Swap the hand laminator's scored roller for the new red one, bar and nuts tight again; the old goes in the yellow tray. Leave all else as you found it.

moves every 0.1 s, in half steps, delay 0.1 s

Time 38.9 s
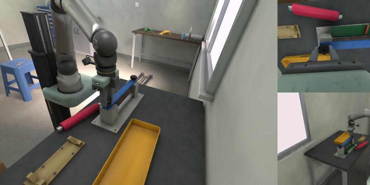C533 R479589363500600500526500596035e420506427

R500496500500398500500
R500496500498398501500
R500496500498398501500
R500496500500398500500
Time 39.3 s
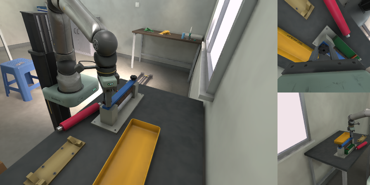C533 R479589363500600500451500587035e418506424

R500496500500396500500
R500496500500396500500
R500496500500398500500
R500496500500398500500
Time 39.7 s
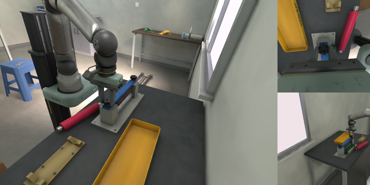C533 R479589362500600500404500526035e416506422

R500496500500402500500
R500496500500414500500
R500496500500448500500
R500496500500482500500
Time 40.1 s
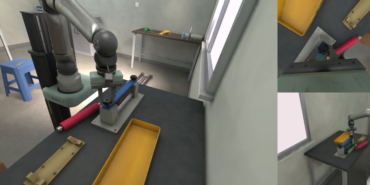C533 R479589362500600500408500460035e414506421

hold
hold
R500496500500500500512
hold
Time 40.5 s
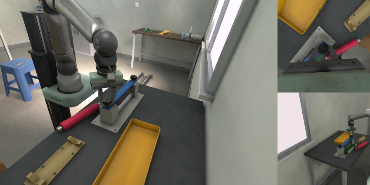C533 R479589362500600500410500457037e414507420

hold
hold
R500500500500506500500
R500500500500536500500
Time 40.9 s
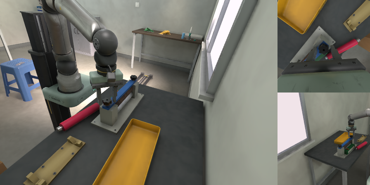C533 R479589362500600500409500457047e414506420

R500500500500568500500
R500502500500590500500
R500502500500604500500
R500500500500608500500
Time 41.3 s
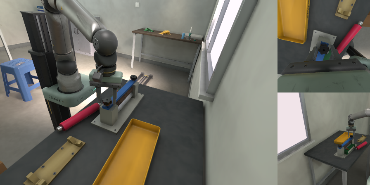C533 R479589362500600500401500511047e415506422

R500500500500608500500
R500500500500610500500
R500500500500610500500
R500502500500608500500e504500505
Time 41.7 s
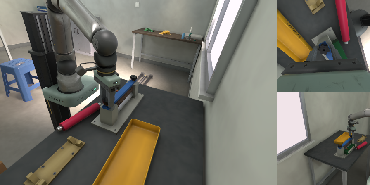C533 R479589362500600500442500582047e418506424

R500502500500610500500
R498502501500610500500
R501500502500608500500
R500500500500610500500
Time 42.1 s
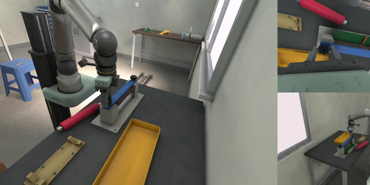C533 R479589363500600500521500598047e419506426

R500500500500610500500
R500500500500608500500
R500500500500608500500
R500500500500610500500
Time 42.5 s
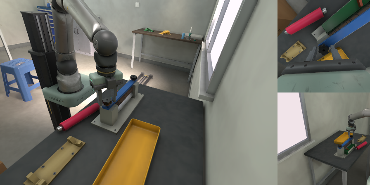C533 R479589362500600499587500550047e421505428

R500500500500610500500
R500500500499610498500
R500500500499610498500
R500500500500610500500
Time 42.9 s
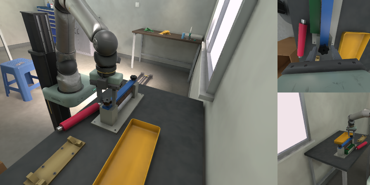C533 R479589363500600499595500468047e423505429

R500500500502608499500
R500500500500608500500
R500500500500608500500e503500503
R500500500500598500500
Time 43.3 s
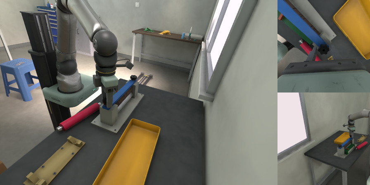C533 R479589363500600500531500405047e426506431

R497500499500582500500
R503500501500548500500
hold
hold
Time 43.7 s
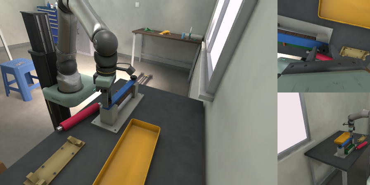C533 R479589363500600500492500400047e426506432

R499500498500500500460
R499500498500500500460
R500500500500500500461
hold
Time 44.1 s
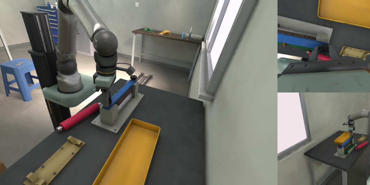C533 R479589363500600500492500400035e427506432

R500500500500492500500
R500500500500460500500
R500500500500426500500
R500500500500406500500
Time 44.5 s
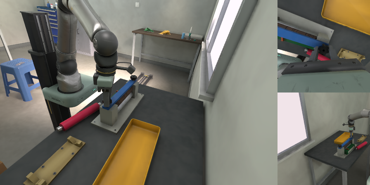C533 R479589363500600500513500401035e426506431

R500500500500396500500
R499500498500392500500
R499500498500392500500
R499500498500392500500
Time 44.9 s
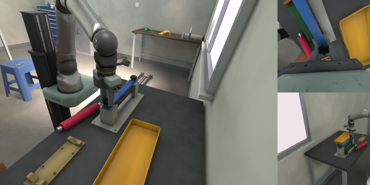C533 R479589363500600500586500448035e424506430

R499500498500394500500
R499498498500394500500
R499498498500392500500
R499498498500392500500
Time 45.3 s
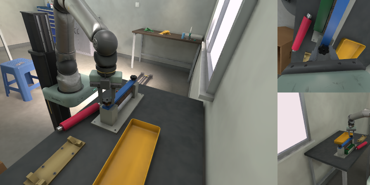C533 R479589363500600500599500517035e423505429

R501498497500392500500
R501498497500392500500
R502498499500392500500
R502498499500392500500e486500488
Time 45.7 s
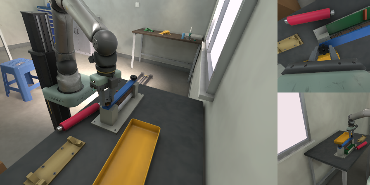C533 R479589363500600500554500584035e421505427

R500498500500392500500
R500500500500392500500
R500500500500392500500
R500500500500394500500
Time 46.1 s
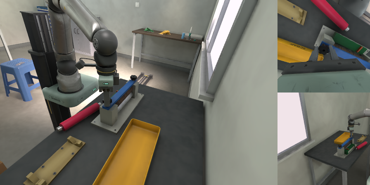C533 R479589363500600500465500594035e418506424

R500498500500394500500
R500498500500392500500
R502500499500392500500
R502500499500392500500
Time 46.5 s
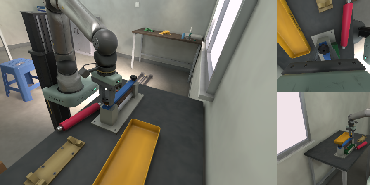C533 R479589362500600500412500547035e417506423

R500498500500394500500
R500498500499400498500
R500500500500412500500
R500500500500446500500
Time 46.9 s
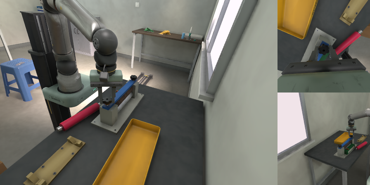C533 R479588362500600500406500465035e414506421

hold
hold
hold
R503476501
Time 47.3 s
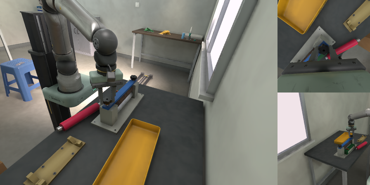C533 R479588362500600500410500457035e414506421

R510456505
R543464522500506500500
R577486536500510500500
R594498544500512500500
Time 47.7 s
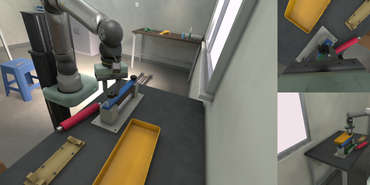C533 R486582366500600500408500460035e415506422

R596504545500514500500
R598512544500514500500
R594522544500512500500
R577548536500510500500
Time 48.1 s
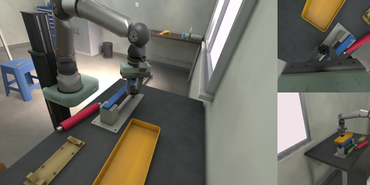C533 R507583375500600500405500469035e427511418

R555576527499506498500
R530594514499504498500e526526475
R510600505e519524473
R501596497
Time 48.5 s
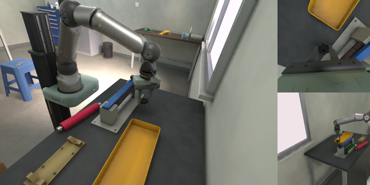C533 R518604380500600500403500474035e437519412

R500582500
R500558500
R498536501
R498516501
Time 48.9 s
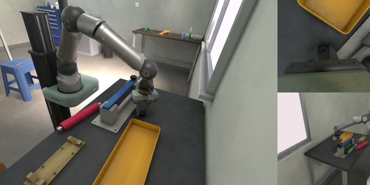C533 R518617380500600500404500474035e440522409

hold
hold
R500504500500500500516
hold
hold
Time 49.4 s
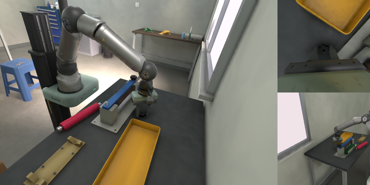C533 R518618380500600499404500474050e440522409

hold
R500492500
R500482500
R500470500500514500500
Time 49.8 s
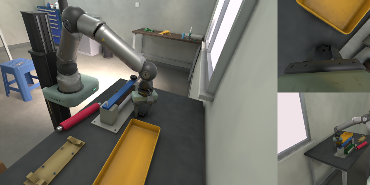C533 R518616380500600499404500474051e440522409

R499460498502540499500
R500450500502566499500
R500446500500586500500
R501444502500598500500
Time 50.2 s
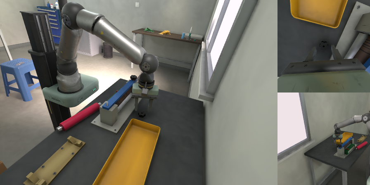C533 R518608380501600500401501511051e439519412

R500444500501604502500
R500444500501604502500
R500444500500602500500
R497444505500602500500
